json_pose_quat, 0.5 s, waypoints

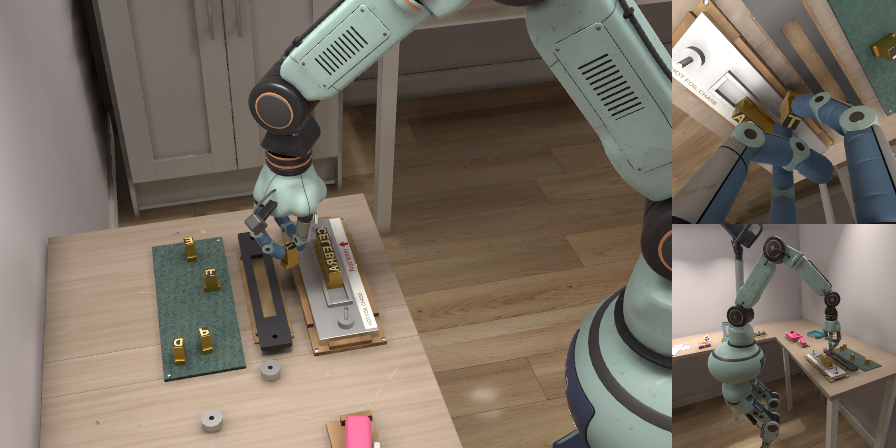R 449 -123 98, 1 0 -100, 62 -79 1, 25, tips 0 29 102, 15 8 146, -15 7 146. Base. Camera 320 775 922, 6 -76 -65, -100 -7 0
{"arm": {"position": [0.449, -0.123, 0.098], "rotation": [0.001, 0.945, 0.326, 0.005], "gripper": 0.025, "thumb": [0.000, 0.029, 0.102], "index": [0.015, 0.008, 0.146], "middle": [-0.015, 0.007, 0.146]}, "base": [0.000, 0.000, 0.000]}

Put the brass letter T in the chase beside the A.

{"arm": {"position": [0.385, -0.105, 0.082], "rotation": [-0.002, 0.995, 0.102, 0.001], "gripper": 0.010, "thumb": [0.000, 0.028, 0.103], "index": [0.010, 0.007, 0.144], "middle": [-0.010, 0.006, 0.144]}}
